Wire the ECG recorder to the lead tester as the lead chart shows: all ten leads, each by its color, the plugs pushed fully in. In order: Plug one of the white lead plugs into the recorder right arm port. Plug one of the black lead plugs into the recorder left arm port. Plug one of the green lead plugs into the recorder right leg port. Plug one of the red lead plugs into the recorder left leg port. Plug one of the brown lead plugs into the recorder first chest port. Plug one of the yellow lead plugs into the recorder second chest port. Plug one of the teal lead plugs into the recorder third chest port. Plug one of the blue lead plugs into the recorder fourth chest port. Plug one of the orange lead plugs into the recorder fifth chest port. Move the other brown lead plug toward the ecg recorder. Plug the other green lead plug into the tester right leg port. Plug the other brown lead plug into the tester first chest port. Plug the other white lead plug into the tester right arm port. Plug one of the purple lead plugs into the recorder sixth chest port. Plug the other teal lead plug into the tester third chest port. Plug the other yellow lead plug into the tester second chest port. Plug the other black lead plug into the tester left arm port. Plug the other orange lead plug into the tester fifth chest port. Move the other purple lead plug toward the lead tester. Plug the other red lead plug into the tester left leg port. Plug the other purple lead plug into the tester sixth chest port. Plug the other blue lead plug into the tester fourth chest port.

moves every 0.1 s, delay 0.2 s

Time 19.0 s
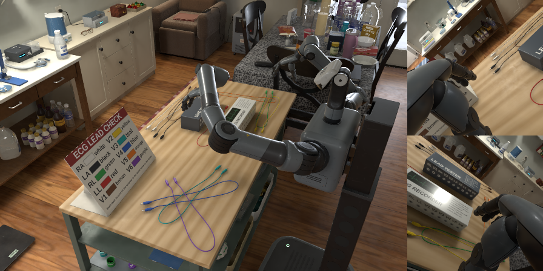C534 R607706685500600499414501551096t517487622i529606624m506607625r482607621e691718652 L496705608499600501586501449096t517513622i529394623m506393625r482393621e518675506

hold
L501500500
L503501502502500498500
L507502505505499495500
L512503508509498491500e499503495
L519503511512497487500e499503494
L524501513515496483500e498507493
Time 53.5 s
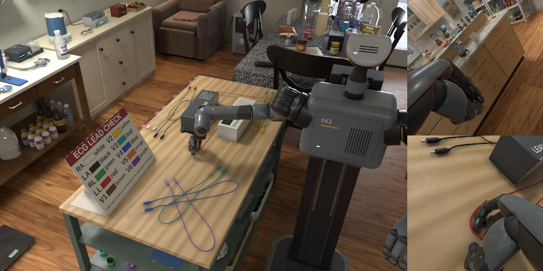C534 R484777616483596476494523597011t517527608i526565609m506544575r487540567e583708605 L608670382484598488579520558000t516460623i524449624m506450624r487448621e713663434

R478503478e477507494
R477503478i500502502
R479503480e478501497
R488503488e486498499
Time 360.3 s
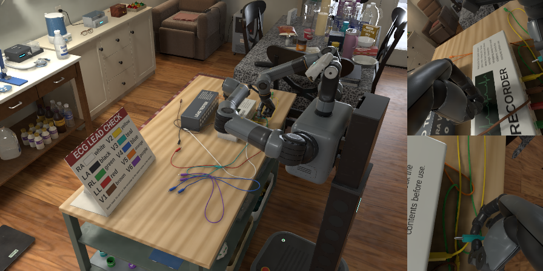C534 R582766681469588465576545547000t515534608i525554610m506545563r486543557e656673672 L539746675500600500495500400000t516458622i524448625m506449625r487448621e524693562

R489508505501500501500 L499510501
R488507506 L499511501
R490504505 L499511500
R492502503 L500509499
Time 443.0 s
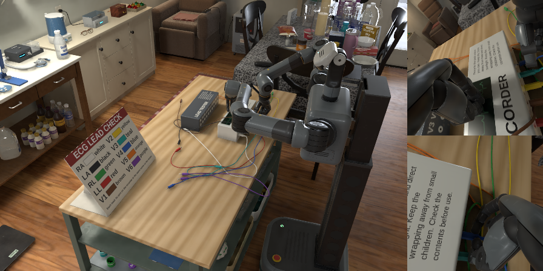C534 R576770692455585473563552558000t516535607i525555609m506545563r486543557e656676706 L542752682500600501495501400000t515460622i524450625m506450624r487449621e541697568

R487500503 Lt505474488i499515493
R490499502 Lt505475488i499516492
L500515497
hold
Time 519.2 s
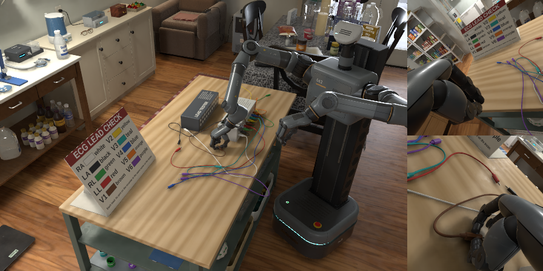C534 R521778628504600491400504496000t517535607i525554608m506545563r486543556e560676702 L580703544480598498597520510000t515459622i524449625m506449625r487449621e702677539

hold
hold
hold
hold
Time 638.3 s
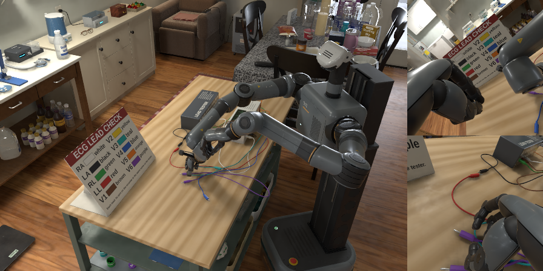C534 R482771575469594490501511599011t517527607i526565609m506544575r487541567e546696621 L508703525480598506593520469000t515458622i524448625m506449625r487449621e616681469

R508495465501496499500
R506515472
R503527487500498500500
R501521497
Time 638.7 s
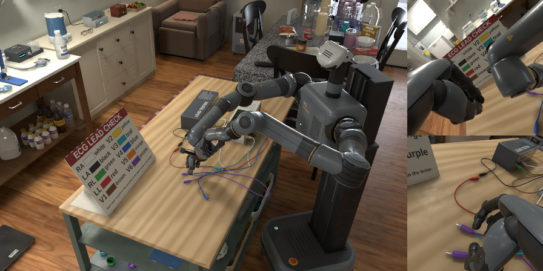C534 R484764566470595490498510599011t517527607i526565609m506544575r487541567e548693614 L508703525480598506593520468000t515458622i524448625m506449625r487449621e616681469

hold
R500500501
hold
hold
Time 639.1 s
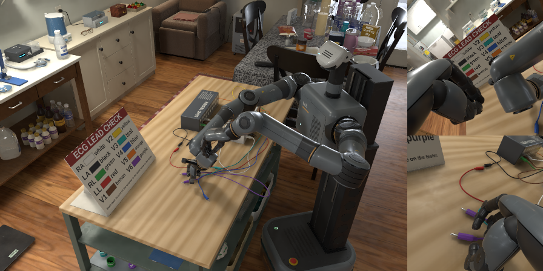C534 R485771563470595489496510599011t517527607i526565609m506544575r487541567e550699609 L507703525480598506593520469000t515458622i524448625m506449625r487449621e616681469

R499502500500501500500
R498504501500502501500
R498505501500503501500
R499504500
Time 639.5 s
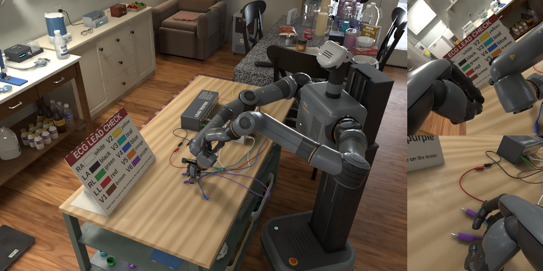C534 R485772563470595489497510599011t517527607i526565609m506544575r487541567e550699609 L508703525480598506593520469000t515458622i524448625m506449625r487449621e616681469

R500504500500501500500
R500505500
R500506500
R500506500
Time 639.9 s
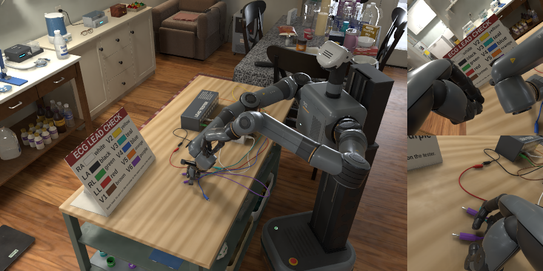C534 R484774563469595490500510599011t517527607i526565609m506544575r487541567e551701607 L508703525480598506593520469000t515458622i524448625m506449625r487449621e616681469

R500506500
R500505500
R500505500
R500505500
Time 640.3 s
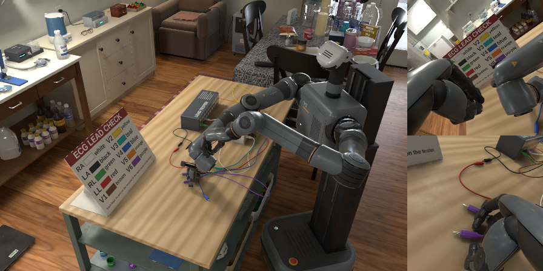C534 R484776563469595490500510599011t517527607i526565609m506544575r487541567e552703606 L508703525480598506593520469000t515458622i524448625m506449625r487449621e616681469

R500505500
R500499499i500501500
R500499499
hold
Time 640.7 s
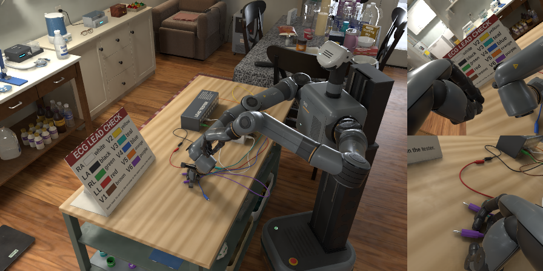C534 R484778563468594491500510600011t517527607i526565608m506544575r487541567e553704606 L508703525480598506593521469000t515458622i524448625m506449625r487449621e616681469

hold
hold
hold
Rt500505500i499495500
R501500500500501500500
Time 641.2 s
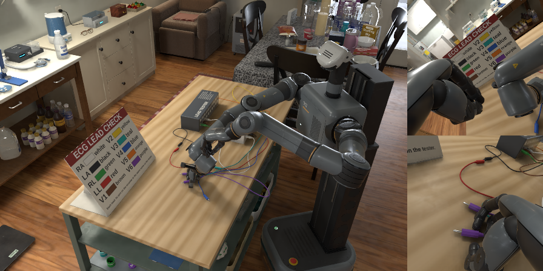C534 R484777563469595490500510599012t517527607i526566609m506544575r487541567e553704606 L508703525480598506593520469000t515458622i524448625m506449625r487449621e616681469

Ri499495500
Ri499495500
Ri499495500
Rt500501500i499495500
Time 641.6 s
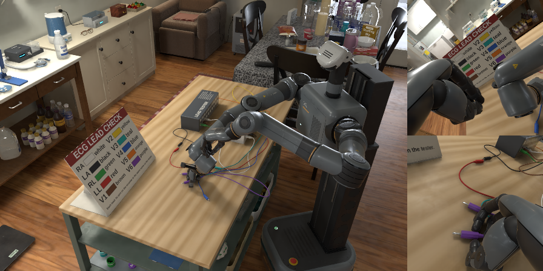C534 R484777563469595491500510599004t517531607i525561609m506544575r487541567e553704605 L508703525480598506593520469000t515458622i524448625m506449625r487449621e616681469

Rt500503500i499495500
R500500500t500501500i500500499
R499501500t501506498i500494497m500500499r500500499
Rt502512494i499488492m500500497r500500497
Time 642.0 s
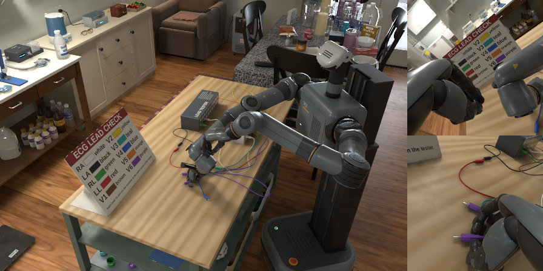C534 R484777563469595491500510599001t517532608i525555610m506544575r487541567e553704605 L508703525480598506593520469000t515458622i524448625m506449625r487449621e616681469

Rt502515493i499486492
Rt502510496i499491495m500500497r500500497
Rt502507497i499493496m500500497r500500497
Rt502508497i499492496m500500497r500500497
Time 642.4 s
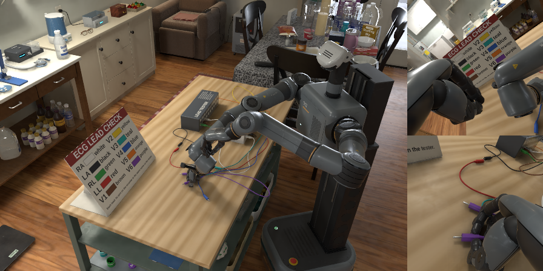C534 R484778563469595491500510599000t516534607i525554608m506544572r487541564e553704605 L508703525480598506593520469000t515458622i524448625m506449625r487449621e616681469

Ri499493496m500500497r500500497
Rm500500497r500500497
Rm500500497
Rm500500497r500501497
